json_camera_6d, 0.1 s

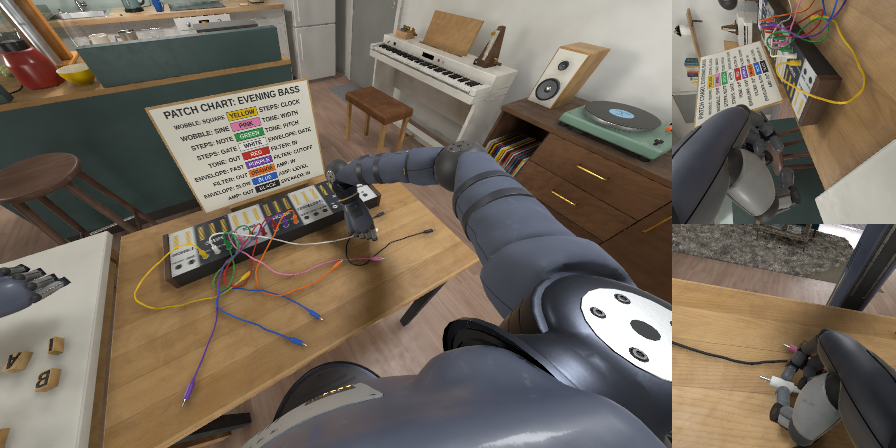R 117 29 711, 40 51 76, 20 76 -61, 0, tips 18 35 106, 19 56 108, 7 43 64, -9 41 57, -21 41 52. L -580 129 447, -38 -3 92, -84 42 -33, 10, tips 17 -29 107, 17 -65 107, 6 -43 74, -10 -40 66, -21 -40 59. Base. Camera 605, 0 -63 -78
{"right": {"position": [0.117, 0.029, 0.711], "rotation": [0.896, -0.396, -0.202, 0.199, 0.764, -0.614], "gripper": 0.000, "thumb": [0.018, 0.035, 0.106], "index": [0.019, 0.056, 0.108], "middle": [0.007, 0.043, 0.064], "ring": [-0.009, 0.041, 0.057], "little": [-0.021, 0.041, 0.052]}, "left": {"position": [-0.580, 0.129, 0.447], "rotation": [0.381, 0.906, 0.184, -0.843, 0.422, -0.334], "gripper": 0.010, "thumb": [0.017, -0.029, 0.107], "index": [0.017, -0.065, 0.107], "middle": [0.006, -0.043, 0.074], "ring": [-0.010, -0.040, 0.066], "little": [-0.021, -0.040, 0.059]}, "base": [0.000, 0.000, 0.000]}

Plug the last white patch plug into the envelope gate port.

{"right": {"position": [0.116, 0.027, 0.708], "rotation": [0.906, -0.379, -0.190, 0.190, 0.765, -0.615], "gripper": 0.000, "thumb": [0.018, 0.042, 0.102], "index": [0.020, 0.049, 0.104], "middle": [0.007, 0.044, 0.062], "ring": [-0.010, 0.042, 0.056], "little": [-0.021, 0.042, 0.051]}, "left": {"position": [-0.580, 0.129, 0.447], "rotation": [0.381, 0.906, 0.185, -0.843, 0.423, -0.334], "gripper": 0.011, "thumb": [0.017, -0.029, 0.107], "index": [0.017, -0.065, 0.107], "middle": [0.006, -0.044, 0.074], "ring": [-0.010, -0.040, 0.066], "little": [-0.021, -0.040, 0.058]}, "base": [0.000, 0.000, 0.000]}
